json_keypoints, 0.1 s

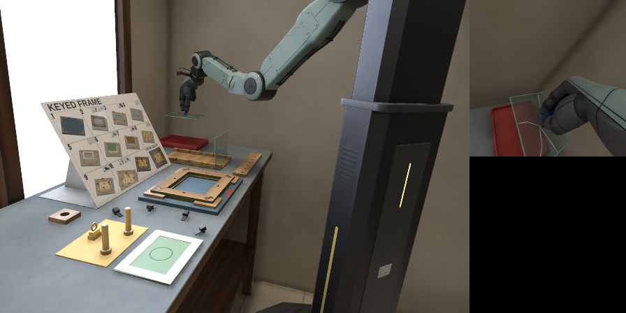R 818 176 170, 7 2 -100, 100 -6 7, 2, tips 20 45 149, 31 65 151, 9 67 150, -14 52 68. Base. Camera -577 680 374, 84 -47 -28, -47 -88 7
{"arm": {"points": [809.3, 173.9, 289.8, 806.7, 176.8, 169.3, 828.9, 175.5, 170.9], "thumb": [20.3, 44.8, 148.8], "index": [31.2, 65.4, 150.6], "middle": [8.6, 66.9, 149.9], "ring": [-13.7, 51.7, 67.5]}, "base": [0.0, 0.0, 0.000]}

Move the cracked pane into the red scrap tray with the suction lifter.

{"arm": {"points": [807.7, 174.1, 260.1, 806.1, 177.0, 139.7, 826.1, 175.8, 141.1], "thumb": [22.8, 57.9, 144.8], "index": [28.9, 57.2, 147.4], "middle": [8.3, 62.4, 148.0], "ring": [-13.6, 51.7, 67.5]}, "base": [0.3, 0.0, 0.000]}
